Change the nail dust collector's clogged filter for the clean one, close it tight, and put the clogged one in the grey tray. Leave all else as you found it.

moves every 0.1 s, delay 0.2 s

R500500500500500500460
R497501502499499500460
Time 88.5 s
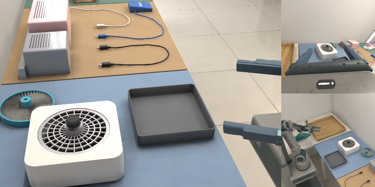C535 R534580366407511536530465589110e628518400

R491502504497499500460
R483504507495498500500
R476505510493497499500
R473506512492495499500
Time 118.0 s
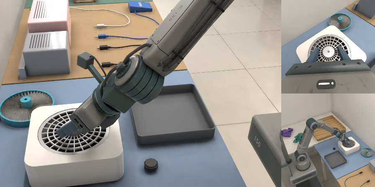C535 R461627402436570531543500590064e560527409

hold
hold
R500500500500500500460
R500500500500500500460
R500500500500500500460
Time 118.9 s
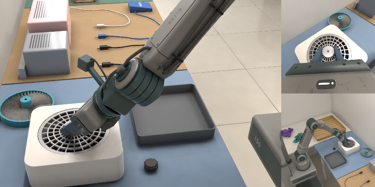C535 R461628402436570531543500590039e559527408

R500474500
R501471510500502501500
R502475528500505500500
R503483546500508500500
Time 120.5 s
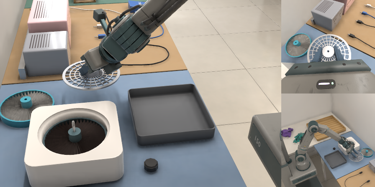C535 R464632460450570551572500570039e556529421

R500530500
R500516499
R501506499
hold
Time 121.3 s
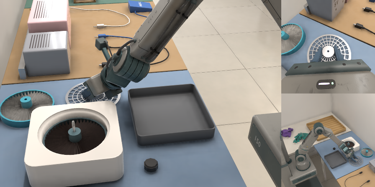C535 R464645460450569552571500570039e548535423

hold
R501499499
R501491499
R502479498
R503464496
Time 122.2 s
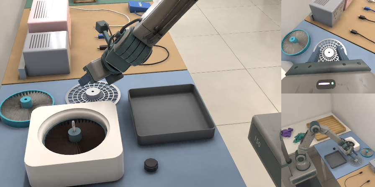C535 R465630458449570551571500571057e557529421

R501478450500488499500
R500489444499487500500
R500494443499486500500
R500498442499486499500
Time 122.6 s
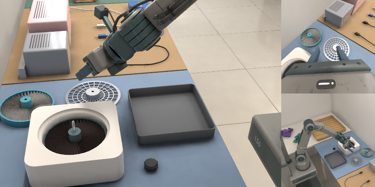C535 R466618441444570543561500580057e569522418

R500498441500486499500
R500498443500486499500
R501498445500486500500
R500501455499488500500
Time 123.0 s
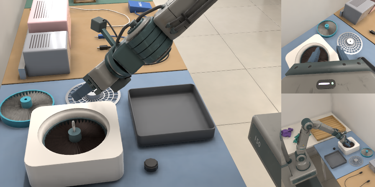C535 R466616418437571531544500590057e572521414

R498504467499492499500
R497506482500495499500
R496506493500498500500
R498505500
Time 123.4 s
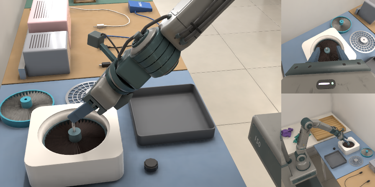C535 R466617401434572521531500595057e572521411

R498503501
hold
hold
hold
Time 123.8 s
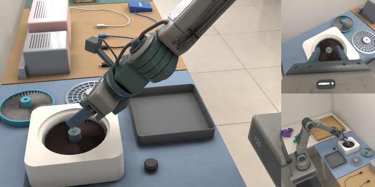C535 R465619400433571521530500595057e570522410

R495510501
R491521503
R488530503
R490529503
R493524502
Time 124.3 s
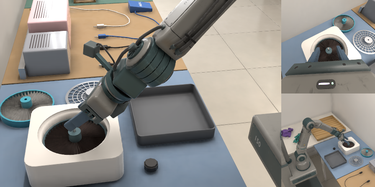C535 R464623401433572521530500595057e567523410

R496518501
R499509501
R500504500
R500500500
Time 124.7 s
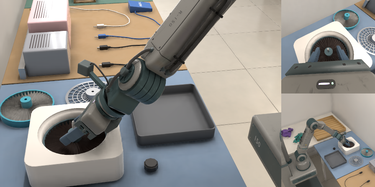C535 R460633402433571521530500595057e559528409

hold
hold
R500499500500500500460
R500500500500500500460
R500500500500500500460
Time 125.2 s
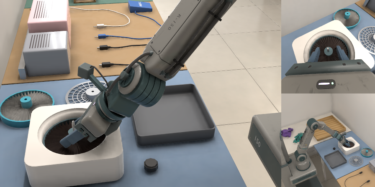C535 R460634402433571521530500595057e558528409

R500500500500500500473
hold
hold
R500497500
R500490500
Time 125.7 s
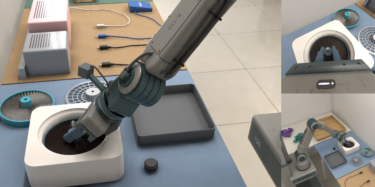C535 R460633402433571521530500595026e558528409

R500481500
R500472500
R500464500
R501459500
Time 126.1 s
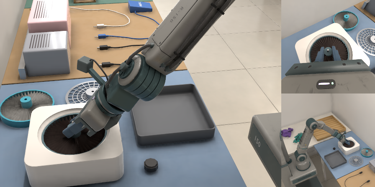C535 R460629402433571521530500595026e560527409

R508462505500503500500
R520471513500509500500
R533483521500514500500
R539493525500517500500
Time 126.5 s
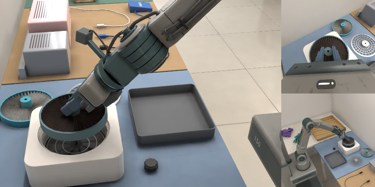C535 R462614403434571522532500595026e569522411

R542499527500519500500
R543500527500520500500
R544500528500520500500
R544501528500519499500
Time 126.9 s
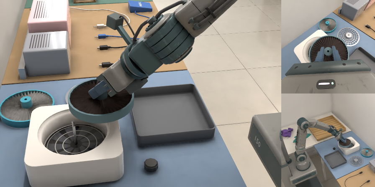C535 R478611413441571537554500584026e581518411

R543501528500519499500
R543501527500520500500
R544502527500520500500
R544503526500519500500
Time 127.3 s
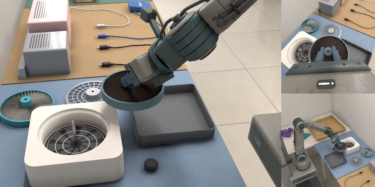C535 R495611424453572552574500568026e590516412

R541512524500518500500
R534527521500515500500
R523536515500511499500
R512535508
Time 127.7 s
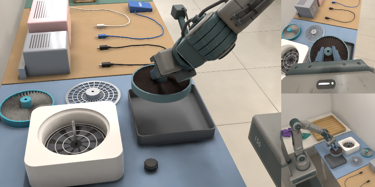C535 R512614434467571562589501547026e598515413

R504527502500502500500
R501518499
R500509499
R500504500
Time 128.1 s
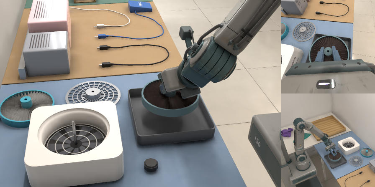C535 R517626437472571564592500540026e589516413

R500502500
hold
hold
hold
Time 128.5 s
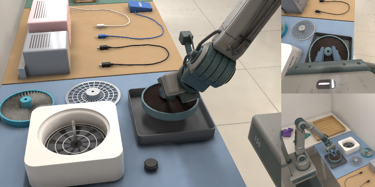C535 R517628436472571564592500540026e586517412

R500508500
R500517500
R499525500
R499527500e471509501
R500523500e475508501
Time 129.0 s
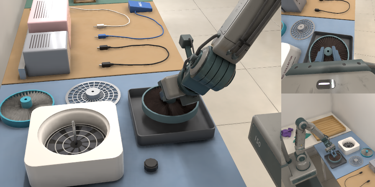C535 R517631436472571564592500540026e583518412

R501516500
hold
R501506499
hold
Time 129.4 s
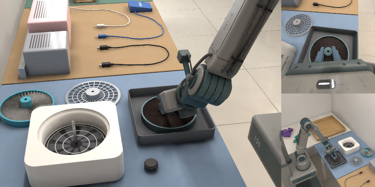C535 R517639437472571565592500540026e574520412

hold
R501506500498500499531
hold
hold
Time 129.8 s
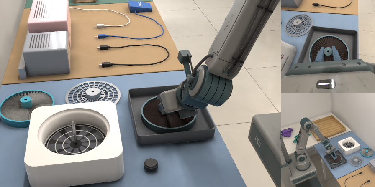C535 R517640437471571565592500540028e574520412

hold
R501497500
R502486499
R498469497
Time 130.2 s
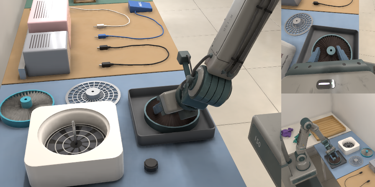C535 R517640436472571564591500540056e573521412

R493454495500499500500
R480452496500498500500
R464460498499496500500
R449475500499494499500
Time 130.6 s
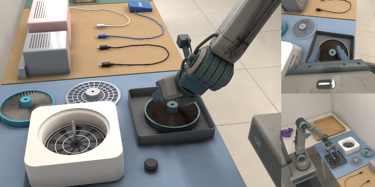C535 R515627435472572564591500541057e584517412

R441488502499493499500
R439497504499493500500
R438500504499493500500
R438500504499492500500
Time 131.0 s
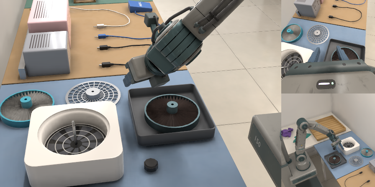C535 R495618435468573560588500548057e582518413

R438500503499492500500
R439500504499492500500
R438500504499493500500
R438500503499493500500
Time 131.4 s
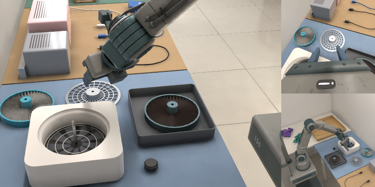C535 R470618436462575555583500556057e566523415

R438500502499492500500
R439501503499492499500
R439504504499493499500
R447512504499494500500
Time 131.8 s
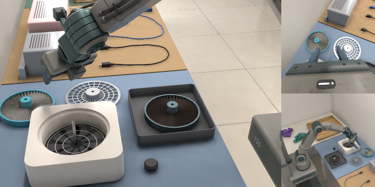C535 R445618438458576550576500565057e551533418

R463522503500495500500
R479525502e481521506
R491520501e489513504
R497512501
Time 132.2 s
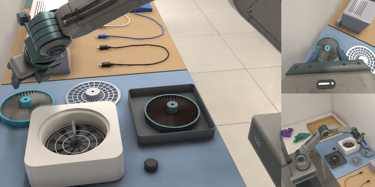C535 R427624439456577546571499570057e536546422

R500506501
R500503500
hold
hold
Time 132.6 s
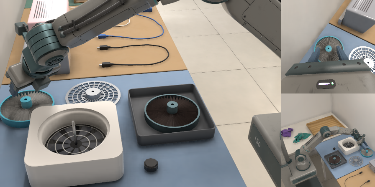C535 R425628440455577546571500570057e533549423

hold
R496508504
R492518508
R490526509
R492526507
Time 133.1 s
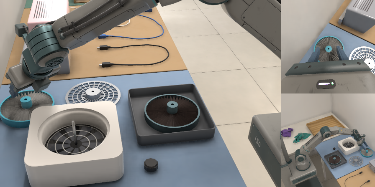C535 R425630441455577546571500570057e532550423

R495522504
R497517503
R499509501
hold
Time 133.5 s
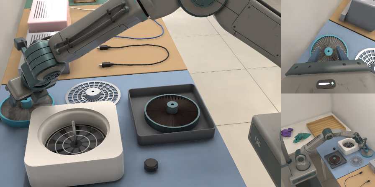C535 R422640443455577546571500570057e528556423

hold
hold
R500500500500500500460
R500500500500500500460
R500500500500500500460
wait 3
